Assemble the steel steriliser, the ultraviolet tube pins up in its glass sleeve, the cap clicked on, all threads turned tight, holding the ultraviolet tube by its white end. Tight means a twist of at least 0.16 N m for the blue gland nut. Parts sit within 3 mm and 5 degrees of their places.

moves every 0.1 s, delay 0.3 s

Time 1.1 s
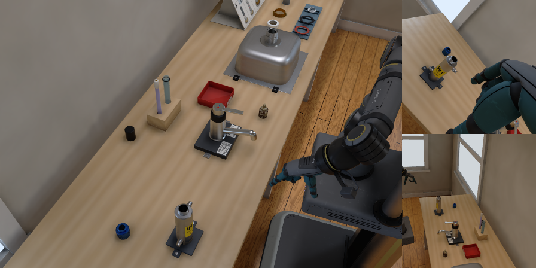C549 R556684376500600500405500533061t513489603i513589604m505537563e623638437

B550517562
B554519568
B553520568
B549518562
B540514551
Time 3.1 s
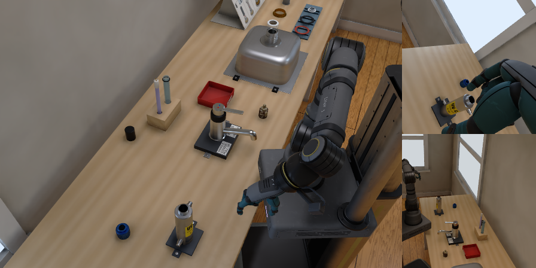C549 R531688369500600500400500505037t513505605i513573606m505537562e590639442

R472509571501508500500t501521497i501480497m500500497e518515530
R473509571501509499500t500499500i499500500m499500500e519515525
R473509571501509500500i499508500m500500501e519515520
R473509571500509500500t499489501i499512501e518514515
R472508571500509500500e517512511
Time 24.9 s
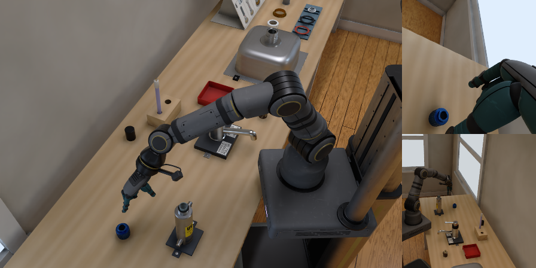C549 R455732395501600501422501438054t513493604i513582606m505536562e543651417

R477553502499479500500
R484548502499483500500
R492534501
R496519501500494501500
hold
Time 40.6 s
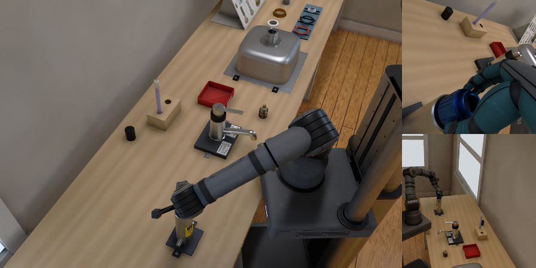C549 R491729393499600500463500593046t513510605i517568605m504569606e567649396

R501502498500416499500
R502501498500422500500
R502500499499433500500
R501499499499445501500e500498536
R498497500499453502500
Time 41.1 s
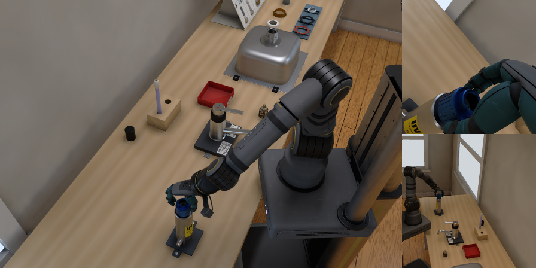C549 R491729392502600500400501509046t513510605i517568605m504569606e574638422

R497497500499450502500
R498499501500441501500e459523583
R499503502500430500500
R500505502501422500500e432567598
R500505501500418500500e429581576
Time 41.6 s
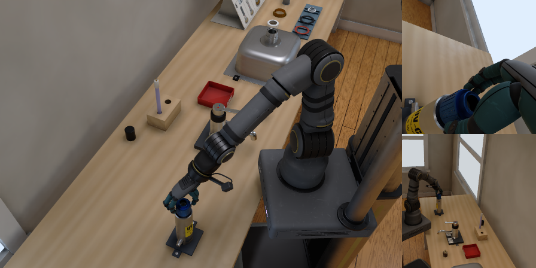C549 R491727392500600500419500441046t513510605i517568605m504569606e570640442

R500504501500417500500
R500503501499417500500
R500503502499417500500
R501502502499416499500
R501501501500416499500
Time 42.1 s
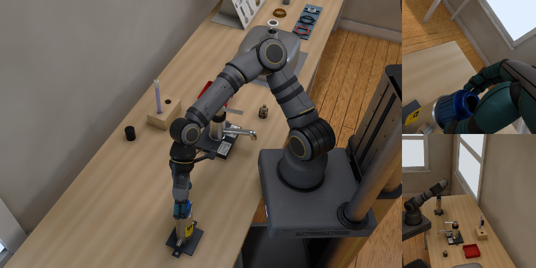C549 R491728392500600501502501400046t513510605i517568605m504569606e544667469

R501501501500416499500e458519438
R501500501500417500500e470503433
R501498501500421500500e481495437
R501496501500429500500e490490446
R500496501501444500500e495492461
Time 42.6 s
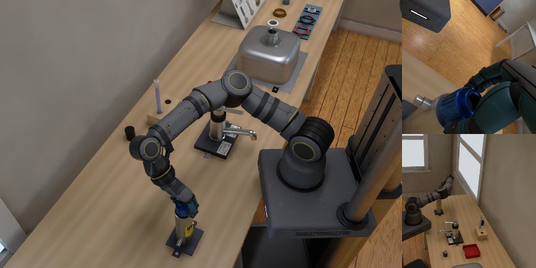C549 R491730392500600500591500458046t513510605i517568605m504569606e524680452

R500496501501465500500
hold
hold
hold
hold
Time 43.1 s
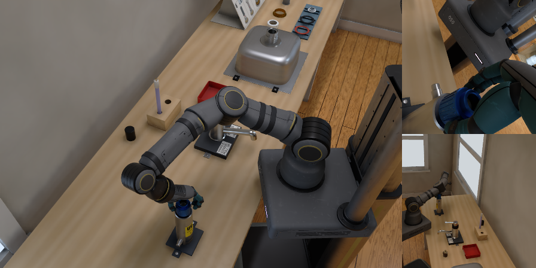C549 R491729392500600500596500527046t513510605i517568605m504569606e521678438

hold
R500500501500501500500t500505500i500495500m500495500
R500500501500503500500
R500500501500504500500t500505500i500495500m500494500
R500500500500505500500t500499500i500495500m499494500
R500499500500507500500i500495500m499494500
R500499501500510500500i501500500m500494500
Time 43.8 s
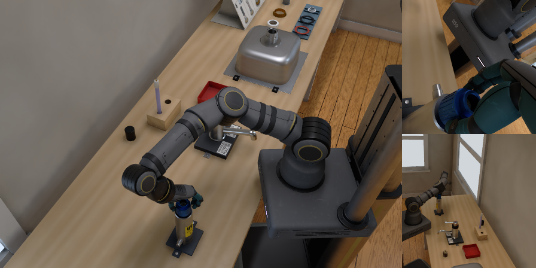C549 R491729392500600500597500526039t513512605i517564605m504564606e521678438

R500500501500520500500t500504500i500499500m500499500
R500500500500529500500t501510499i500496499m500498498
R500500500500534500500t501514498i500492499m500496498
R500499500500533500500t501510499i500494499m500496498
R500499501499530500500t502511499i500493499m500495499
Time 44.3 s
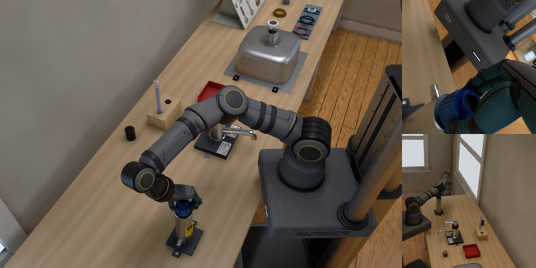C549 R491729392500600501599500512037t512511605i518562605m503561606e522678441

R500499501499528500500
R500499501499528500500e510491519
R500500501500531500500t502513498i499492499m501494499
R500500501500544500500t502515497i499491498m501494498
R500500501500560500500
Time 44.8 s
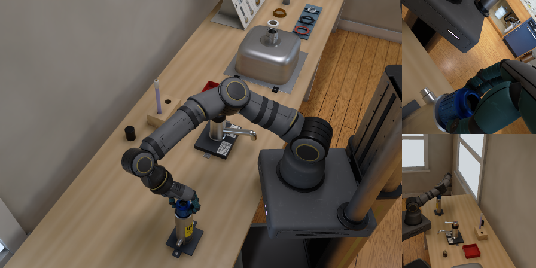C549 R491729392500600500594500467035t512513605i518561605m503560605e525676448

R499499501500573500500e544466540
R499499501500580500500
R499499501499583500500
R500499501499584500500e567442498
R500499502499584500500
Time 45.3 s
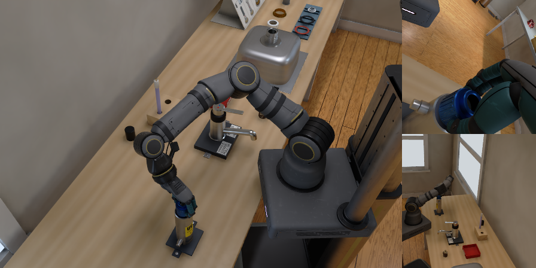C549 R491729392500600501555501416035t511513604i518561605m504560605e537666461

R500500502499581500500t504515498
R500500502499568500500
R501500502500553501500
R501500502500542501500
R501499502500536501500
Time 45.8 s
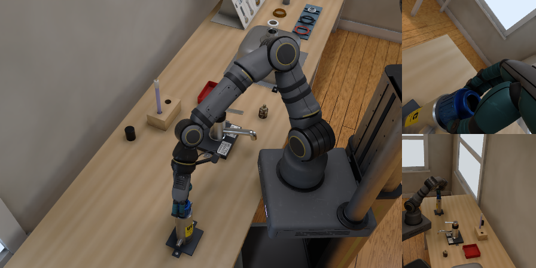C549 R491729392501600500443500418035t511513604i518561605m504560605e561645452

R501500501500533500500
R501501501500531499500
R501501500500530499500
R501501500500530499500
R501500500500530500500
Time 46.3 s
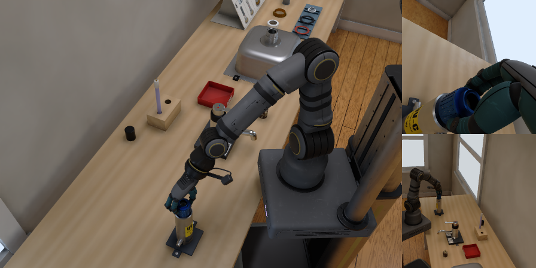C549 R491729392500600500412500453035t513515605i518562605m504561606e573638431

R501500500501530501500t503512498i499488498m500492498
R500500501501534501500
R500500501501549500500
R500500501501564500500
R500500501501575501500
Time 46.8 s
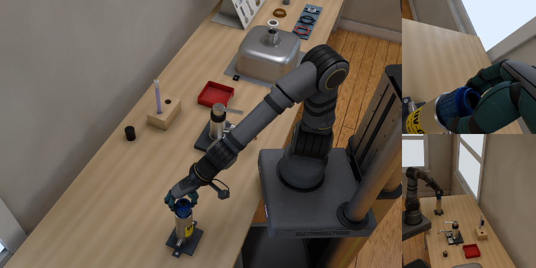C549 R491729392501600499400501496035t513515605i518563606m503561606e574638427

R501500500501581501500t500513498
R502500500501583501500e481530430
R502500500501583500500i500491498m500496499
R502500499501583500500
R502500499500582499500t500516497
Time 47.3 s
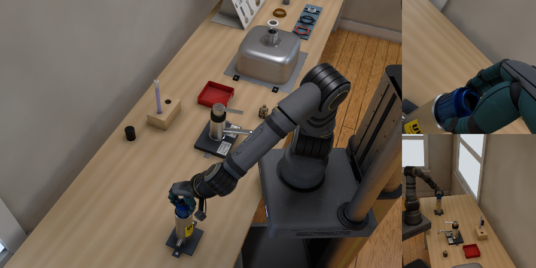C549 R491729393500600499438501579035t514512605i518561606m503559605e569643406

R501500499500582499500
R501500499500582499500
R501500499500583499500e454537493
R501500499500580499500
R500500500499572499500
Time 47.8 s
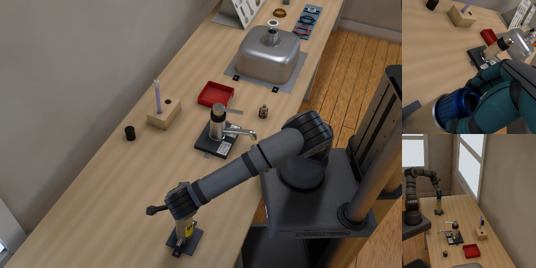C549 R491729393499600500543501590035t512513605i518561605m503560606e554659390

R500500500499559499500
R500499500499539499500
hold
hold
hold
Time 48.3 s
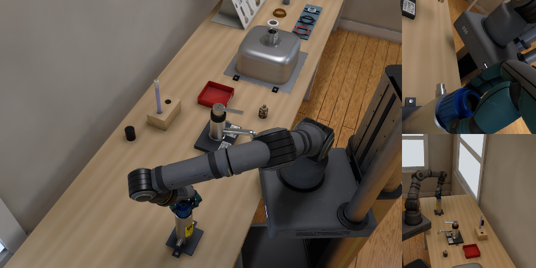C549 R491730392499600501598501522035t512513604i518561605m503560606e542666392

R500499501500501500500
hold
hold
R500500501500496500500t502510499i499494499m500497499
R500500501500490500500t500502500i500499500m500499500
R500500501500477500500t500499500i500501500m500501500e507502492
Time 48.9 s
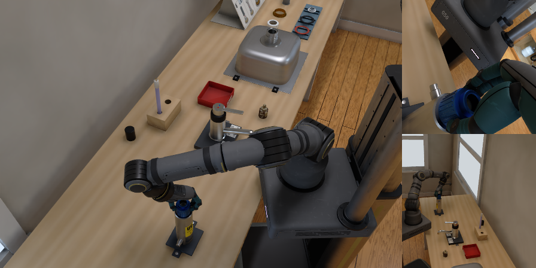C549 R491729392500600501599500515035t512513604i518561605m503560606e542666393

R500500501500463500500t499499500i500501500m500502500
R499500501500446500500t499498500i500502500m500502500
R499499502500433500500t500498500i500502500m500503500
R499499502500424500500t500495500i500507500m500508500
R499499501500419500500t500497500i500505500m500507500
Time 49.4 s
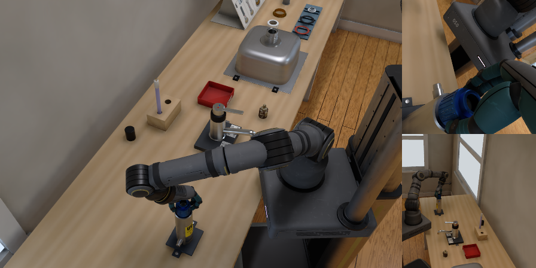C549 R491730392500600500592500539038t512511605i518563606m503561606e545666390

R499499501501417500500t501500500
R499499501501416500500t501502500
R500499500501416500500
R500499500501416500500t500502500
R500500499500416500500
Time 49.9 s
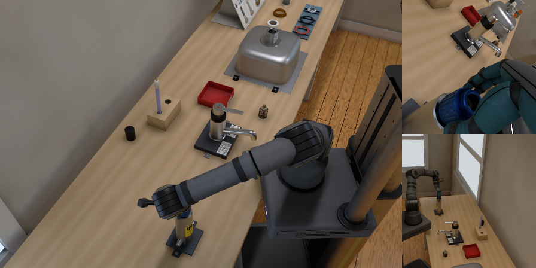C549 R491729393499600499504501600048t513508605i518568606m503569606e562654391

R500501499500416500500
R501502498500416499500
R502501498500419500500
R502501498500431500500
R501500499499446501500
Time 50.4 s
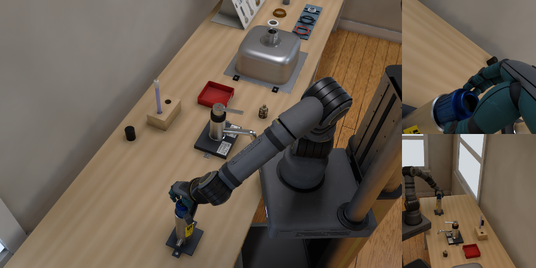C549 R490729393500600500412500547047t513510605i518568606m503569606e573640415

R500499499499457501500
R498498500499463501500e496499517
R497496501500462502500
R497497501500451501500
R499500501500437501500
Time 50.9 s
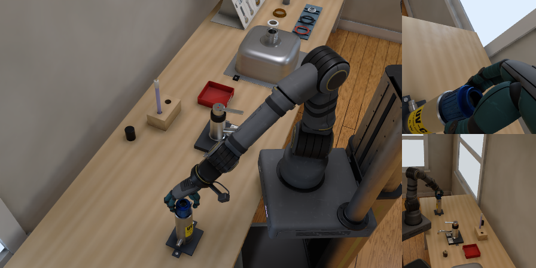C549 R492730392502600500402501478046t513510605i518568606m503569606e574638429

R500504502500426499500
R500506502500420500500
R500505502500418500500e429576560
R500504502500417500500
R500503502500417500500
